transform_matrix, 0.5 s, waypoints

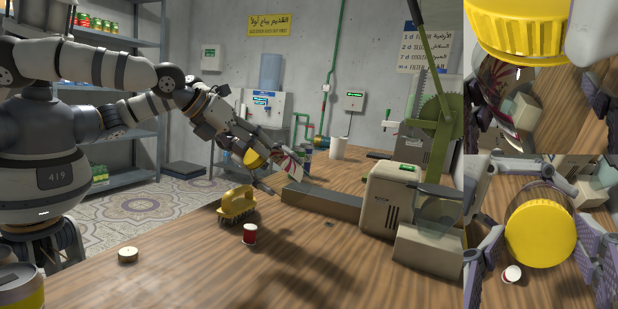R 567 168 210, 53 62 -57, 85 -34 41, 67. L 620 217 160, 91 -38 -17, -35 -46 -82, 83. Camera 867 -407 342, -51 83 -22, 84 54 8
right matrix: -0.066 0.845 0.530 0.567 0.705 -0.336 0.625 0.168 0.706 0.415 -0.573 0.210; gripper: 0.067
left matrix: -0.232 -0.346 0.909 0.620 -0.803 -0.460 -0.380 0.217 0.550 -0.818 -0.171 0.160; gripper: 0.083

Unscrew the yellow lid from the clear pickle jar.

right matrix: -0.778 0.343 0.527 0.566 0.628 0.462 0.626 0.167 -0.028 0.818 -0.575 0.209; gripper: 0.057
left matrix: -0.236 -0.369 0.899 0.619 -0.811 -0.435 -0.392 0.216 0.536 -0.821 -0.196 0.159; gripper: 0.073
